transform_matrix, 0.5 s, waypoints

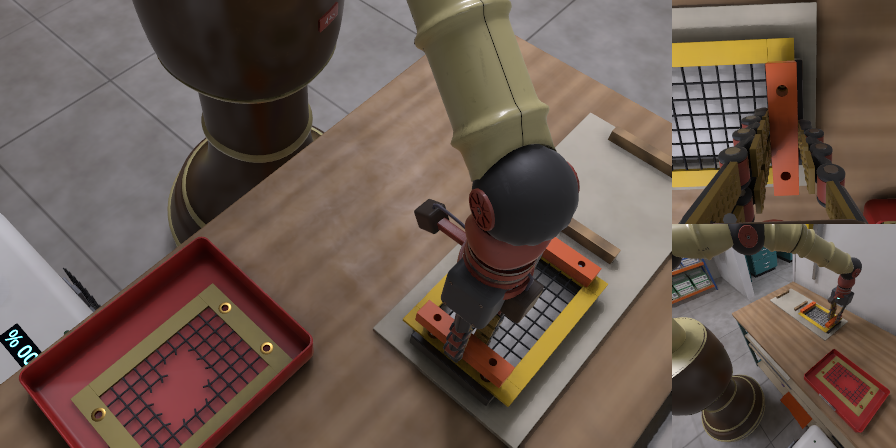R 681 -457 879, 0 0 -100, -19 -98 0, 23. Base. Camera 720 -803 1580, -29 47 -83, 85 53 0
matrix: 0.981 -0.194 -0.003 0.681 -0.194 -0.981 0.000 -0.457 -0.003 0.001 -1.000 0.879; gripper: 0.023
base: 0.000 0.000 0.000

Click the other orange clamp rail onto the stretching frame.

matrix: 0.981 -0.194 -0.003 0.682 -0.194 -0.981 -0.001 -0.457 -0.003 0.001 -1.000 0.873; gripper: 0.000
